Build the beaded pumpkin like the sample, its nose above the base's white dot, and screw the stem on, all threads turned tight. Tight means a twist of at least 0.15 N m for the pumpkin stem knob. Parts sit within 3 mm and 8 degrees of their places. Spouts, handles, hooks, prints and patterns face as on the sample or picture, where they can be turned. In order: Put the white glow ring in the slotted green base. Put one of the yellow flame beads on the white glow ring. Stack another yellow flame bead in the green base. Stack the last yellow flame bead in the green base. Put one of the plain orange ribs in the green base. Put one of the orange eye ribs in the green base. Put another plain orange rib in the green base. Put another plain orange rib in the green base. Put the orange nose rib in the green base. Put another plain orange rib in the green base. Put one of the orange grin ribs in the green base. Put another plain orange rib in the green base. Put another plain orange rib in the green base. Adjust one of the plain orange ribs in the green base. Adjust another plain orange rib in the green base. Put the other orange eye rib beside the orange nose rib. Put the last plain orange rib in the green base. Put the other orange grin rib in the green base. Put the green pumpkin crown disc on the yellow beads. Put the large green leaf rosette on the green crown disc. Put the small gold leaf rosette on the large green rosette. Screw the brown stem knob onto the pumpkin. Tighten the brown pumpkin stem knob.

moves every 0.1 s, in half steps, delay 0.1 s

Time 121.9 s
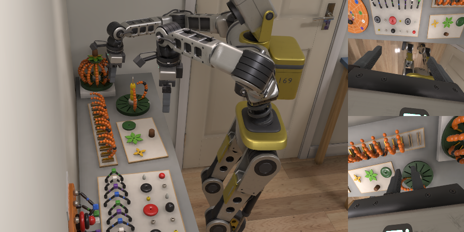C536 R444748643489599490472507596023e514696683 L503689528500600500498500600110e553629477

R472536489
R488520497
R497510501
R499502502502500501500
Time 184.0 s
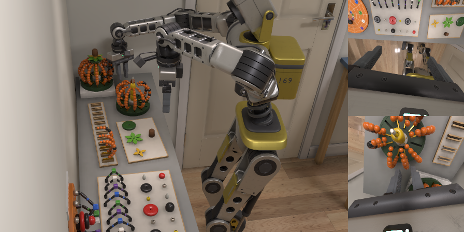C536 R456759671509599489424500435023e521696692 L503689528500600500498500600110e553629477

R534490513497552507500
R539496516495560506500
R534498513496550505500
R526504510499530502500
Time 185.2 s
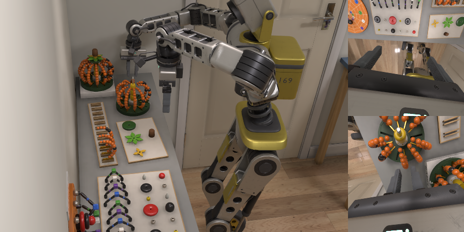C536 R465760675496599485402493480023e536695704 L503689528500600500498500600110e553629477

R496546498502500496500
R497532501501500494500
R496522500502500492500
R496516500502500490500
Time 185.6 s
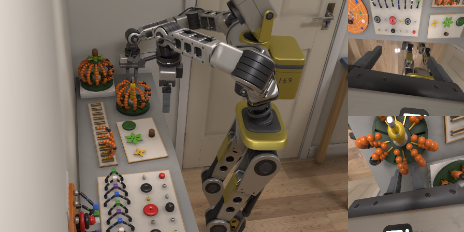C536 R465769675498599485402495480023e534699701 L503689528500600500498500600110e553629477

R496508498
hold
hold
R500500500500500500477
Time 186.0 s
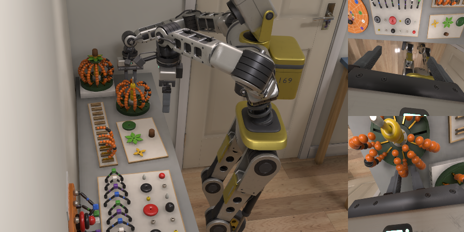C536 R464771674503599486402500480023e531700699 L503689528500600500498500600110e553629477

R500500500
hold
hold
hold
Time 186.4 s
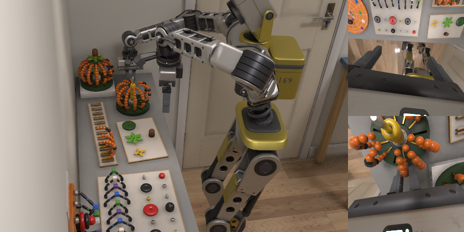C536 R464771674503599486402500480014e531700699 L503689528500600500498500600110e553629477

R500498500
hold
R500498500
hold
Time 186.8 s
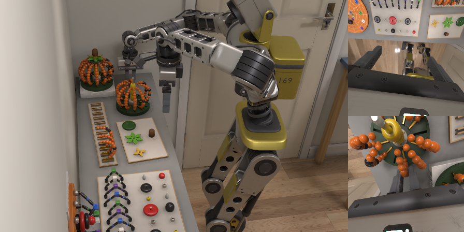C536 R464771674503599486402500480014e531700699 L503689528500600500498500600110e553629477

hold
R500498500500500500510
R500498500500500500509
R500500500
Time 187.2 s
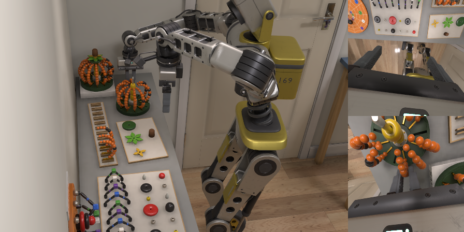C536 R464771674503599486402500480019e531700699 L503689528500600500498500600110e553629477

hold
R500494500
R500480500
R500458500
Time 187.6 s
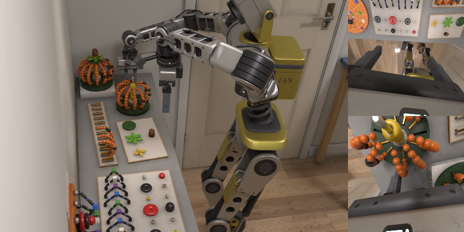C536 R464771674503599486402500480023e531700699 L503689528500600500498500600110e553629477

R500436500
R497420492500504500500
R497414479500510500500
R493420457501520498500
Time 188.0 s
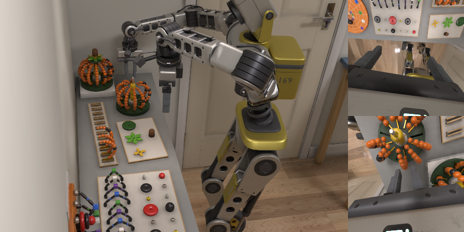C536 R464758674502599486402500481023e532695701 L503689528500600500498500600110e553629477

R487434437499534497500
R483454413499546497500
R480474391500558496500
R479492378500564496500
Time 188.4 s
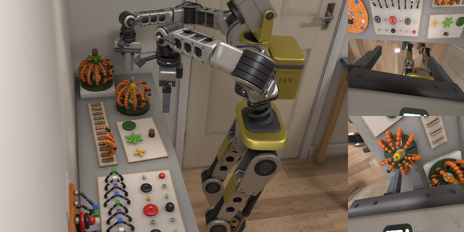C536 R462743661500599486400501505023e527693699 L503689528500600500498500600110e553629477

R478506375499564497500
R480516376496564498500
R480522376496566498500
R482528377497566497500
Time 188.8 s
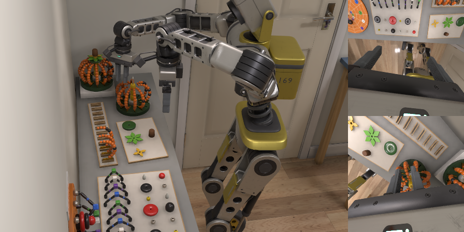C536 R458743637497599486411503545023e516696686 L503689528500600500498500600110e553629477

R484530378497566497500
R486530379498566499500
R487530380498564499500
R489530387497552501500
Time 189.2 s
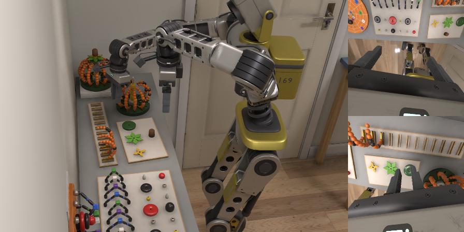C536 R454750607492599488448506585023e507701667 L503689528500600500498500600110e553629477

R492526399497534501500
R494518422497518501500
R497512450
R498508475
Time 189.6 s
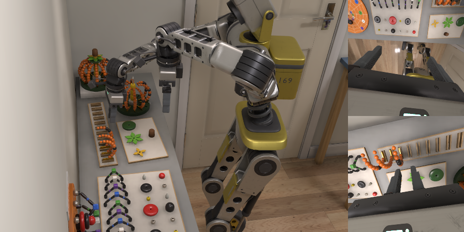C536 R452755586489599489473507596023e503704648 L503689528500600500498500600110e553629477

R500504491
hold
hold
R501514498
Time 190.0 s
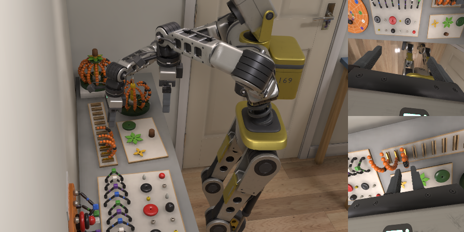C536 R452757582488599489473508596023e503704645 L503689528500600500498500600110e553629477

R501530494
R501548494
R500558496
R501552498
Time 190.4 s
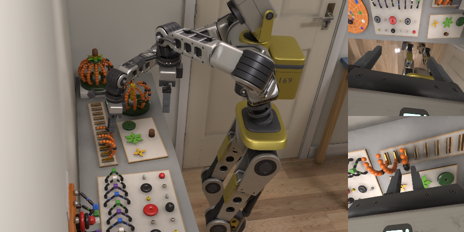C536 R452762581488599489473508596023e504706644 L503689528500600500498500600110e553629477

R501536498
R501520498
hold
hold
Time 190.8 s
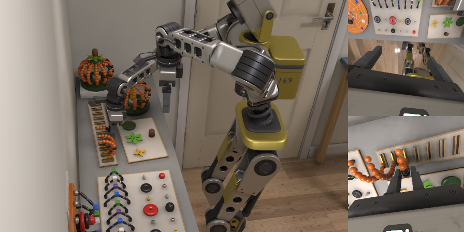C536 R453771581488599489473508596023e505709642 L503689528500600500498500600110e553629477

R499500502500502500477
R499500502
hold
hold
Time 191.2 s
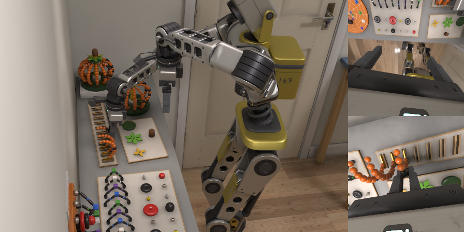C536 R452771581488599489474508596014e505709642 L503689528500600500498500600110e553629477

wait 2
R500488500
R501474503
R505460509
R514456517
